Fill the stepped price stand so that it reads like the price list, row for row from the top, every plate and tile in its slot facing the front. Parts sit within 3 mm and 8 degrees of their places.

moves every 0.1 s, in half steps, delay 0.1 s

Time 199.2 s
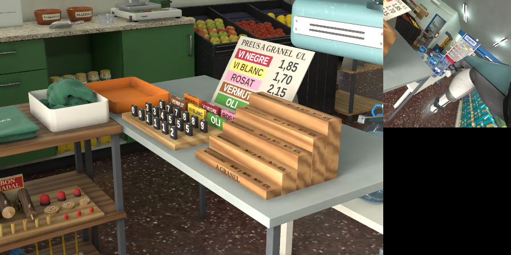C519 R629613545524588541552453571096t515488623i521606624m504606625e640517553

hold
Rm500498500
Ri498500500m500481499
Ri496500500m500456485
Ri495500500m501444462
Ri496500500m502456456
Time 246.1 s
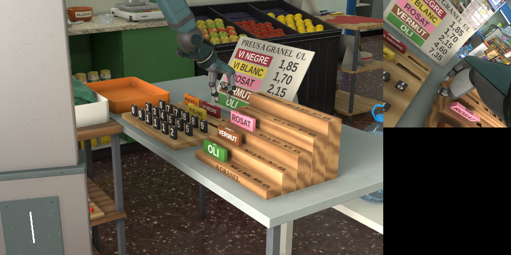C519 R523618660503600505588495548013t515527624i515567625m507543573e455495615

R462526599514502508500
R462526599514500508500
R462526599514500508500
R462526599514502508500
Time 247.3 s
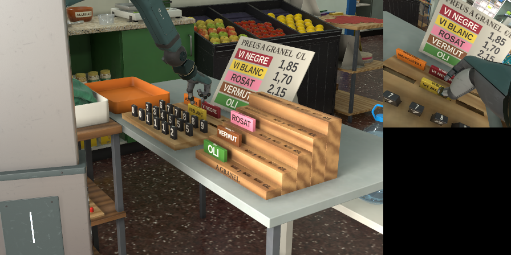C519 R504636711489595528589496546014t515527624i515567625m506543574e450519640

hold
hold
hold
R499512502t500505500i500495500
R499522502
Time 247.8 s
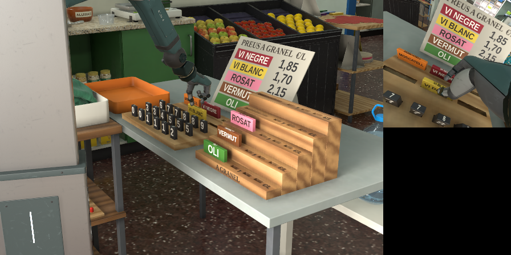C519 R504637712490595528589496546013t515527624i515567625m506543574e450519640

R500526500t500505500i500495500
R500522500t500505500i500495500
R500514500t500504500i501495500
R500504500t500505500i501495500
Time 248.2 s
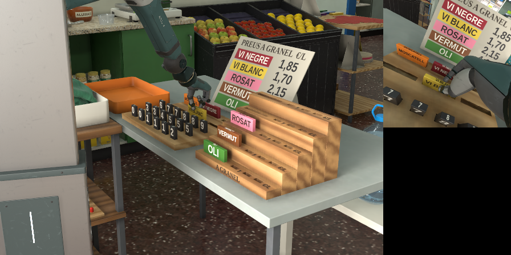C519 R504642712489595528589496546004t515533625i515561626m506544574e450523641

Rt500505500i501494500
Rt500503499i500497499
Rt501506497i501493497m500500498
Rt501507497i501493497m500500497
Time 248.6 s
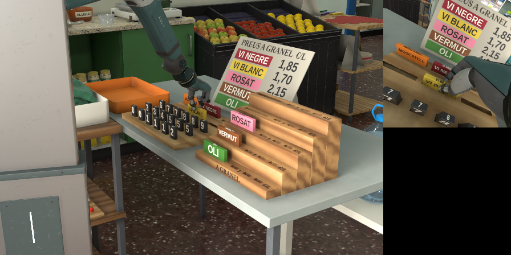C519 R504642712489595529589496546002t515535625i516558626m506544574e450524641

R501498498t501509497i501492497
R505488493m500500497
R507478488m500500497
R511476485498500499500
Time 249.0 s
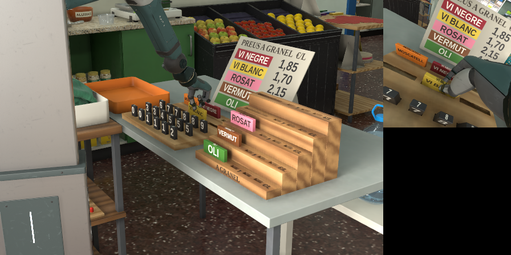C519 R505641711490595528589496546001t515535624i516557625m506544571e450523640

R509478482m500500497
R507480488498500499500
R504480495m500500497
R502474496
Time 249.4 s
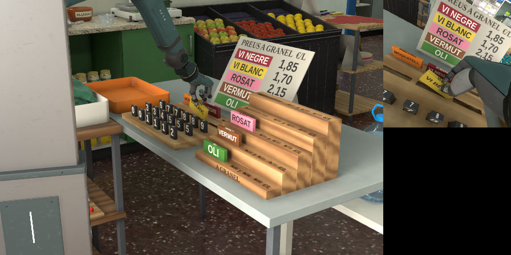C519 R506636708491596527589496545001t515535624i516557625m506544568e451519639

R505460493498500499500m500500497
R511444479496500498500
R518436460494500498500
R529436439491500496500
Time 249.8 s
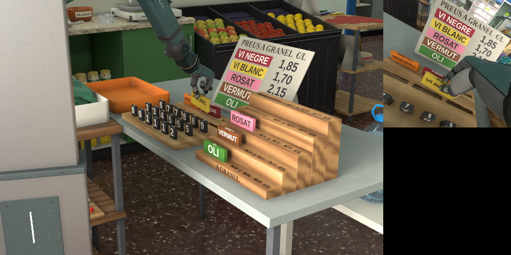C519 R507629706491596526589496546001t515535624i516558625m506544565e450512636

R538442423490500494500
R543452412488500493500
R547462407486500492500
R548468403486500492500
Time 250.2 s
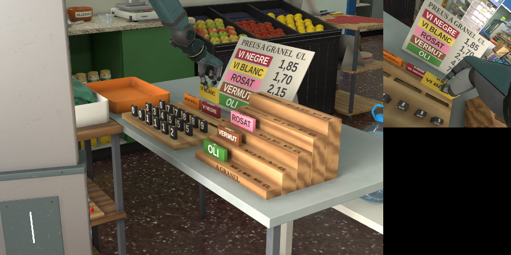C519 R515617691495598520589495546001t515535624i516558625m506544564e450501627

R548470403486500492500
R551470402486500492500
R553472403486500492500
R555472403486500492500
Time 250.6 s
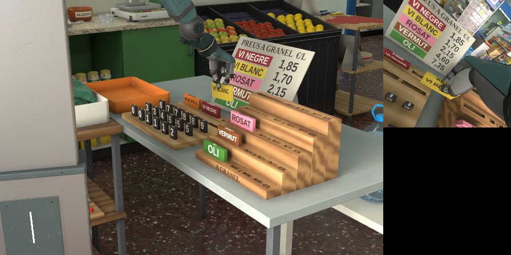C519 R526610669502600509589494546001t515535624i516558625m506544564e452494617

R555472403486500492500
R556472404486500492500
R557474409486500492500
R557482419488500493500
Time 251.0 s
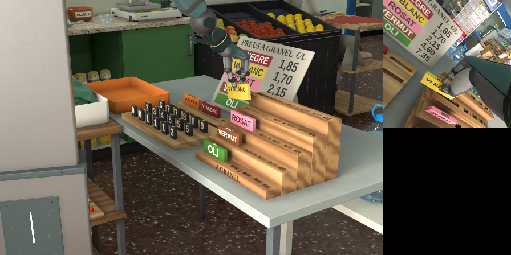C519 R536605651507600500588494547001t515535624i516558625m506544564e454490608

R551492432490500494500
R540508456493500495500
R528516479495500496500
R514514493
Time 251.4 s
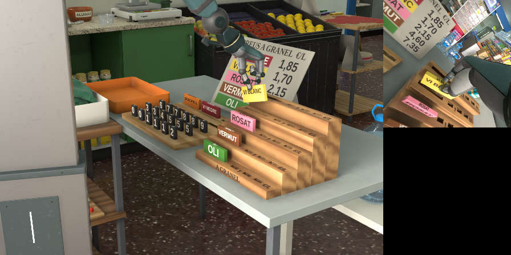C519 R547604638511599493588493547001t515535624i516558625m506544564e457491602

hold
R501500498
hold
hold
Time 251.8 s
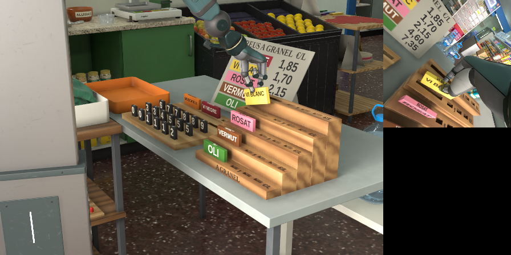C519 R548605637512599493588493547001t515535624i516558625m506544564e459493602

hold
hold
R497506501498498499500
R496512505497496501500
R496518505
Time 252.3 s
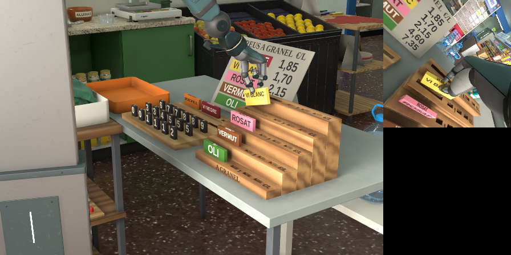C519 R548606637512599492587493548001t515535624i516558625m506544564e459493602

R499518502
R500512500
hold
hold
